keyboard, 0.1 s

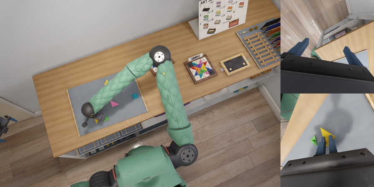R -302 1365 296, 0 100 0, -97 0 26, 11. L -752 1177 181, 0 100 0, 34 0 94, 110. Camera 2222, -1 95 32, 100 1 0

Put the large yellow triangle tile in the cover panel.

R> d16 w17 q2 x11
